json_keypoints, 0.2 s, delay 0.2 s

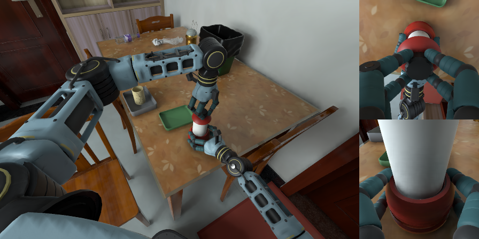R 526 139 36, 50 83 -24, 85 -52 0, 67, tips 19 -40 131, 19 43 131, -19 51 131, -19 -49 131. L 526 137 166, 0 0 -100, 90 -44 0, 14, tips 19 15 130, 19 -16 130, -19 -16 130, -19 17 130. Base. Head 26 48. Camera 123 35 578, 60 29 -74, 44 -90 0
{"right": {"points": [465.7, 39.0, 64.2, 489.1, 161.1, 35.6, 563.3, 116.1, 35.6], "thumb": [19.5, -39.8, 130.8], "index": [18.6, 43.2, 131.4], "middle": [-18.6, 50.9, 131.1], "ring": [-18.6, -49.1, 131.3]}, "left": {"points": [526.8, 137.6, 285.8, 541.7, 129.7, 165.8, 511.1, 144.5, 165.8], "thumb": [19.2, 14.6, 129.7], "index": [18.6, -15.7, 129.9], "middle": [-18.6, -15.9, 129.8], "ring": [-18.6, 16.5, 129.9]}, "base": [0.0, 0.0, 0.000], "head": [0.453, 0.837]}

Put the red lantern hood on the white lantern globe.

{"right": {"points": [465.6, 38.8, 61.9, 495.1, 157.0, 32.6, 556.8, 119.7, 32.8], "thumb": [16.9, -10.6, 124.8], "index": [25.6, -4.6, 116.5], "middle": [-6.6, -5.0, 117.1], "ring": [-7.6, 5.9, 115.3]}, "left": {"points": [527.7, 137.9, 283.2, 544.6, 123.8, 163.2, 510.1, 151.1, 163.2], "thumb": [19.6, 20.6, 129.8], "index": [18.6, -21.0, 130.0], "middle": [-18.6, -21.4, 130.0], "ring": [-18.6, 21.8, 130.1]}, "base": [0.0, -0.1, 0.000]}
